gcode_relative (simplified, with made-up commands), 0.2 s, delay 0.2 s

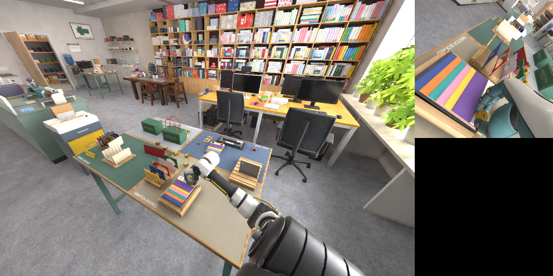R 482 -384 79, 0 0 -100, 96 29 0, 13, tips 15 32 124, 24 57 125, 6 63 125, -10 41 57, -21 40 52. Base. Head -46 32. Camera 54 -69 712, 59 -60 -54, -72 -70 0

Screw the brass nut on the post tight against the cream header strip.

G91 G1 X0.3 Y-0.8 Z0.7 A-0.4 B-0.2 C-23.0 S0.3
